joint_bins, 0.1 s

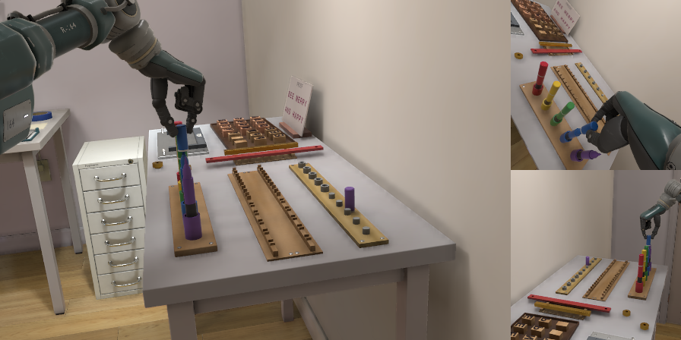R joints 96 65 -79 133 81 -70 39, 431 -107 990, 1 1 -100, 84 55 1, 6, tips 16 31 124, 16 59 125, 6 45 63, -10 42 56, -22 42 51. Torso joints 598. Base. Camera 526 -985 1177, 3 95 -30, 100 -5 -7

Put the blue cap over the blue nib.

125 129 126 129 124 130 129 0 128 127 128 128 128 128 128 128 128 128 128 128 128 128 128 128 128 128 128
